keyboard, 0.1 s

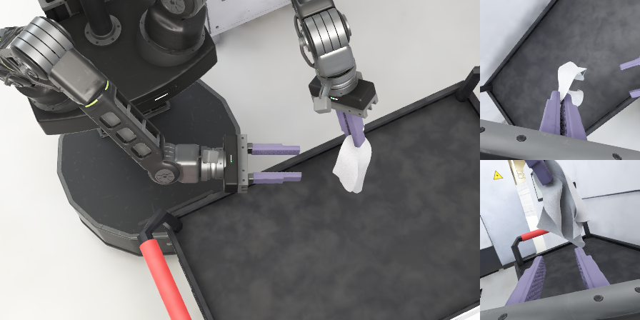R 38 1499 635, 100 9 2, 2 0 -100, 46. L 150 1372 631, 25 92 -31, -79 37 49, 4. Camera 2539, -4 92 39, 100 5 0

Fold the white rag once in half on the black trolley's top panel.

L> z2
